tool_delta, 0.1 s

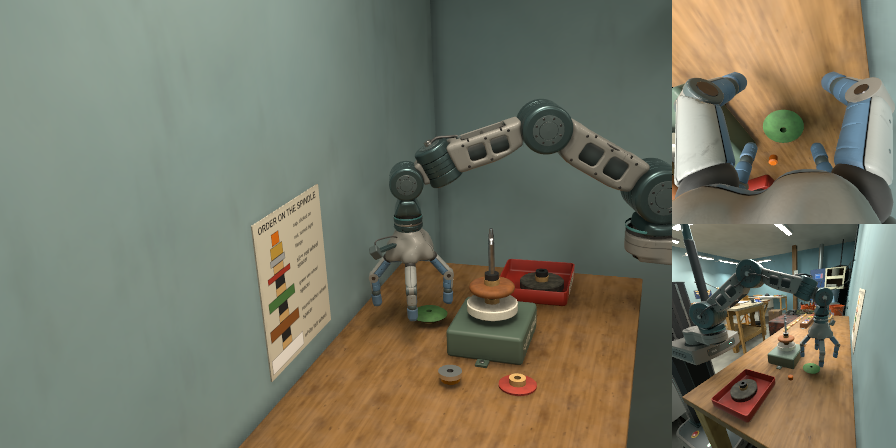R 109 651 1408, 0 100 0, 9 0 100, 129, tips 0 -74 158, 74 0 158, 0 74 157, -74 0 158. Base. Camera 724, -3 32 95, 100 8 0

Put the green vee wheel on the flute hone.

R499498524500500500501t500500500i500500500m500501501r500500500 B500500500
